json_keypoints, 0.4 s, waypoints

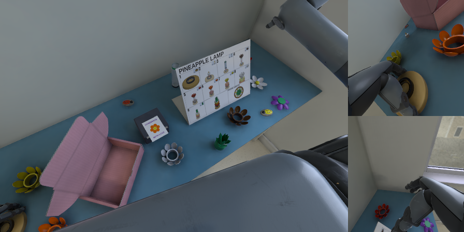R 549 -592 362, 52 0 -85, 0 -100 0, 96, tips 17 -13 122, 29 106 123, 6 107 125, -18 107 121. L 250 544 15, 2 0 -100, -87 50 -2, 96, tips 17 18 120, 29 -105 124, 6 -104 125, -17 -99 121. Base. Head -18 59. Camera 113 -22 692, 48 -16 -86, -32 -95 0
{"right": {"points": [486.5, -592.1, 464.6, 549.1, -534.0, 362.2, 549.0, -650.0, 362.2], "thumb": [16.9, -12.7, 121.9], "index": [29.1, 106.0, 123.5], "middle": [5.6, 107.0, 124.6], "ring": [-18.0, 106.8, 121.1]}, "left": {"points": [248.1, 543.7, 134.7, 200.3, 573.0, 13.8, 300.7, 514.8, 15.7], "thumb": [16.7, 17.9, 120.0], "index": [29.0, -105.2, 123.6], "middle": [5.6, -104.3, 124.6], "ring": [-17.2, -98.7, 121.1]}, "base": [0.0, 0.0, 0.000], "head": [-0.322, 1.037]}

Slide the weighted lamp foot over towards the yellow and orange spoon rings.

{"right": {"points": [487.2, -591.5, 464.6, 549.6, -533.5, 362.2, 549.6, -649.5, 362.1], "thumb": [16.8, -12.7, 121.9], "index": [29.1, 105.9, 123.5]}, "left": {"points": [243.7, 529.4, 131.6, 195.3, 557.1, 11.6, 292.4, 501.8, 11.7], "thumb": [16.7, 6.8, 124.0], "index": [28.2, -99.6, 125.5], "middle": [5.6, -103.0, 125.0], "ring": [-17.4, -98.7, 121.2]}}
